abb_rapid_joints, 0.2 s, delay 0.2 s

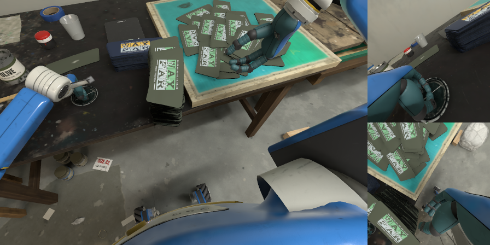R joints 11 74 16 127 109 -97 148, 412 -255 236, 20 88 -42, -9 -41 -91, 27, tips 15 26 125, 21 68 125, 4 68 125. L joints 36 41 -36 98 24 -75 63, 645 190 1, 8 -12 -99, -96 -28 -5, 0, tips 18 -38 106, 19 -52 107, 7 -44 68. Torso joints 485. Base. Head -19 59. Camera 117 -23 520, 48 -17 -86, -33 -94 0
T_ROB_R: MoveAbsJ [10.6,74.0,15.8,126.6,109.2,-96.8,148.0], vmax, fine, tool0;
T_ROB_R: g_MoveTo 27.0;
T_ROB_R: Set_thumb [14.8,25.8,124.6];
T_ROB_R: Set_index [21.0,67.6,125.5];
T_ROB_R: Set_middle [4.2,68.0,125.1];
T_ROB_L: MoveAbsJ [35.5,41.1,-35.7,98.4,23.8,-74.6,63.3], vmax, fine, tool0;
T_ROB_L: g_MoveTo 0.0;
T_ROB_L: Set_thumb [17.6,-37.6,105.9];
T_ROB_L: Set_index [19.2,-52.2,107.4];
T_ROB_L: Set_middle [6.7,-44.2,67.6];
Set_torso [485.2];
Set_base [0.0,0.0,0.0];
Set_head [-19.2,59.1];

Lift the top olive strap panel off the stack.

T_ROB_R: g_MoveTo 26.7;
T_ROB_R: Set_thumb [14.7,26.0,124.7];
T_ROB_R: Set_index [21.0,67.7,125.4];
T_ROB_R: Set_middle [4.2,68.3,125.7];
T_ROB_L: g_MoveTo 3.9;
T_ROB_L: Set_thumb [17.6,-33.6,105.9];
T_ROB_L: Set_index [18.3,-60.7,107.6];
T_ROB_L: Set_middle [6.7,-44.1,70.9];
